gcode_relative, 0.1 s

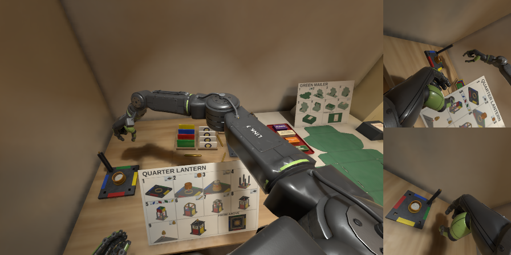R 625 17 213, 1 2 -100, 49 87 2, 18, tips 15 24 124, 15 70 125, 6 44 74, -10 40 66, -22 39 60. L 273 101 151, 42 -90 8, -88 -39 26, 26, tips 15 -27 124, 21 -67 125, 4 -67 126, -12 -68 122, -27 -70 109. Base. Camera 97 -35 680, 67 -34 -66, -45 -89 0

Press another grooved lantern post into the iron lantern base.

T1 G91 G1 X0.1 Y-17.2 Z1.0 A0.0 B0.0 C-2.6 S18.1
T2 G91 G1 X-0.1 Y-0.4 Z0.1 A0.0 B0.0 C0.0 S25.5
